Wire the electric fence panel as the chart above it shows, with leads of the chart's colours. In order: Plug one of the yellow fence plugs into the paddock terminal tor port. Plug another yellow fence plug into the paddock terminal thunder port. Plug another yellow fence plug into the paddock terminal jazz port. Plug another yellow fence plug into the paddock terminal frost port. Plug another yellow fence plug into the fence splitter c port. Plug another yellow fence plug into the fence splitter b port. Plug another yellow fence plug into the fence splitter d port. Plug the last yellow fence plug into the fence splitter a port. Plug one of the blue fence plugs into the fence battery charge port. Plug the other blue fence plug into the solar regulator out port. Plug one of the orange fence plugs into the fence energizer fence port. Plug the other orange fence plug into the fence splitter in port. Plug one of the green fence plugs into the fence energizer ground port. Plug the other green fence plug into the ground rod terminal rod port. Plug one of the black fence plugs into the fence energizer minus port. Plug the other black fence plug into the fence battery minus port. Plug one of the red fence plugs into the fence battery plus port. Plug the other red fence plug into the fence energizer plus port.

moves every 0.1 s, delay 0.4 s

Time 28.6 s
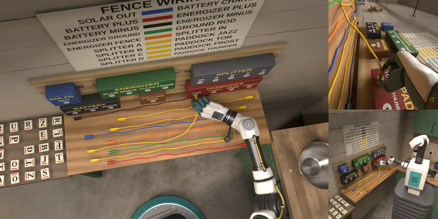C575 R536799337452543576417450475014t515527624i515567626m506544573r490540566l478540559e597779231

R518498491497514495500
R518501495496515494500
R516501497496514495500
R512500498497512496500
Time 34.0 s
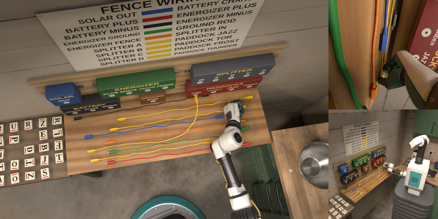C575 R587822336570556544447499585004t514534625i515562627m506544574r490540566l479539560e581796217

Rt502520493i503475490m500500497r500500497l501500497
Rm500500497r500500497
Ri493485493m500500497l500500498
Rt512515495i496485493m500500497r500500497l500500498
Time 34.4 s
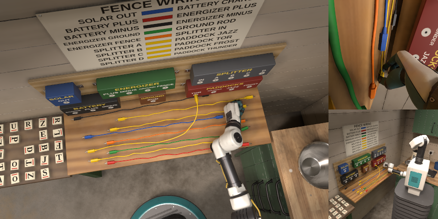C575 R588820337571555545447498585000t514536624i523559626m506544571r490540563l479539557e581796218

hold
Rt517517495i503483493m500500497r500501497l500501498
hold
Rt515515496i503486494m500500498
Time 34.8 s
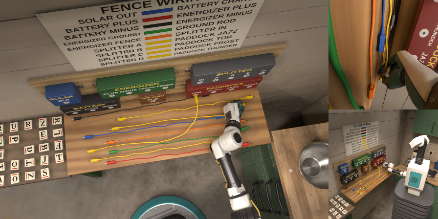C575 R587822336570556544448499585000t501538622i517553624m506544568r491540560l479539555e581796217

Rt506507499i501494498m500500501r500499500
Rt499499500i499501500r500499501l500499501
Rt499497500i499503500
Rt501496500i499506500
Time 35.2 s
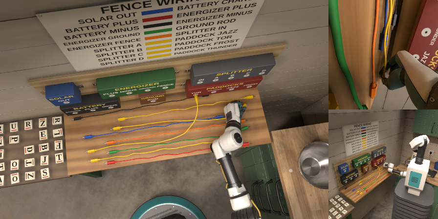C575 R588822336570556544447499585000t501537622i517552625m507544565r491541558l479540553e581796217

Rt508489501i499515500m500500502r500500503l500500502
Rt513488502i498518501l500500503
Rt513491501i498520501m500500502
Rt508498501i499517501m500500502r500500502l501499503
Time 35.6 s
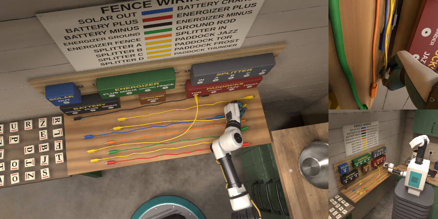C575 R588822336570556544448499585000t500534622i517554624m507544566r491540559l479539553e581796217

Ri499512501m500500502r500500502
Rt502503501i500510501m500499506r499501504l500500503
Rt503511499i502493500m500499503r499501502l500501501
Rt504518496i503482497m500500499r499501499l500501499
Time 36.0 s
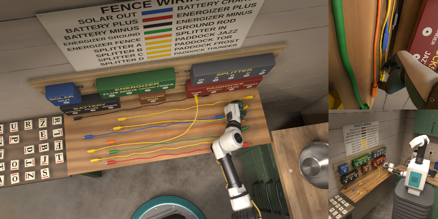C575 R588822336570556544448499585020t513523624i514571624m507544569r491540562l479539557e581796217

Rt504521494i503476496m500500497r500500497l501500497
R500501499i503481496m500500497r500500497l501500497
R500494499t502508498i502489498m500500497r500500497
R500485498t501498501i501498500m500500497r500500497l501501498
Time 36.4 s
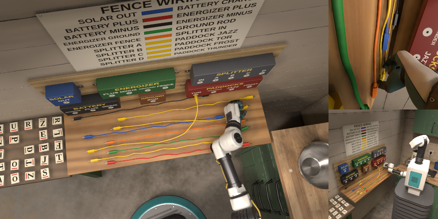C575 R588822336570556544448499585007t514534623i515568624m507544571r490540564l479539558e581796217

R500476499t499492503i499506502m500500497l500500498
R499474499i499507501m500501498r500501499l500501499
R499482499t499491502i499504501m500500502r500501501l500500501
R499491499t500492500i500501500m499500506r500500505l500500504
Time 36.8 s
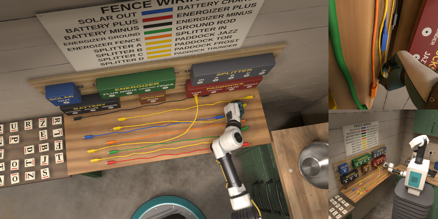C575 R588820336570556543448500585001t516537622i516563624m507543568r490540561l479539555e582796218

Rm499499507r500500504
R499498500m500500505r500500504
Rt500499500r500500502l500500502
Rr500500502
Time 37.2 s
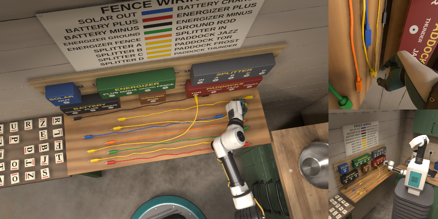C575 R588813336570556543448500585013t515528624i515568625m507543569r490541561l479540556e584795219

hold
R500499498501495499500
R502499497502487498500
R503499496502483498500
R503498497502482498500
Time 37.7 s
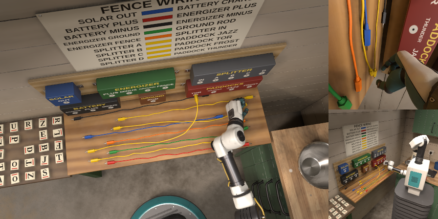C575 R588813336570556543448500585016t515525624i515569625m507543574r490540565l478539559e583795219

R502498497502482497500
R502499497502482497500
R501499498501487499500
hold
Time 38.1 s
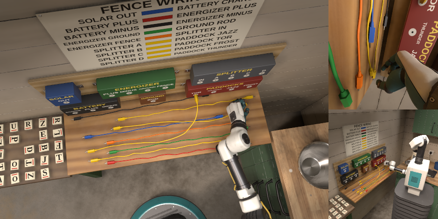C575 R589813336561553559431499572016t515525624i515569625m507543574r490541566l478540559e594791214

hold
hold
hold
hold
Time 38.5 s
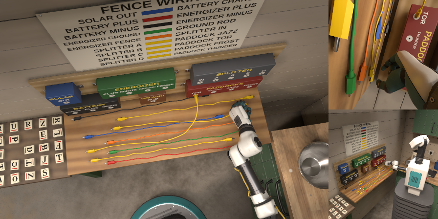C575 R589813336550551570419500559016t515525624i515569625m507543574r490541566l478540559e603785212

hold
R499499500
R499499500
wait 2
R499506500
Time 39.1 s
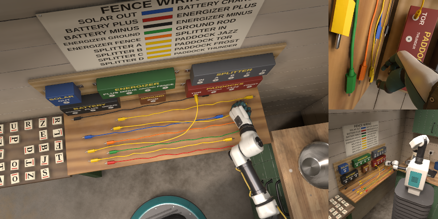C575 R589814336551551570419500559016t515525624i515569625m507543574r490541566l478540559e602786212

R499514500
R499516500
R499511499
R501506497
R502503495
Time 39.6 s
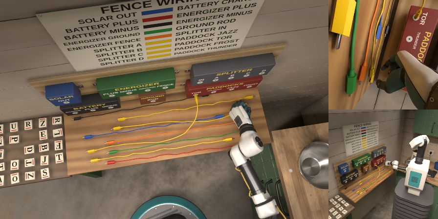C575 R589817336551551570419500559016t515525624i515569625m507543574r490541566l478540559e600787212

hold
R500500498
R499504499
R499508499
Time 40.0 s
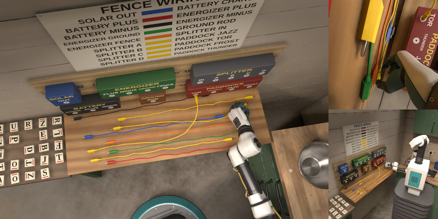C575 R590821335551551570419500559016t515525624i515569625m507543574r490541566l478540559e599788210

R499506499
Rt501501500
Rt502507499i501494499m500500499r500500499l501500499
Rt502512497i502488497m500500497r500500497l501500497
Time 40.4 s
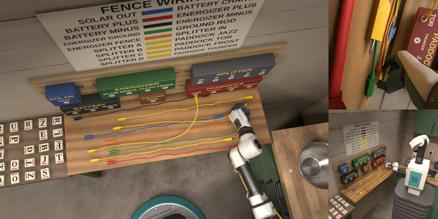C575 R590822335551551570419500559016t514525624i515569625m507543574r490541566l478540559e599789210

Rt503519495i503482495
Rt503516496i503482495m500500497r500500497
Rt502511497i503485495m500500497r500500497l500500498
Rt502510497i503485495m500500497l500500498
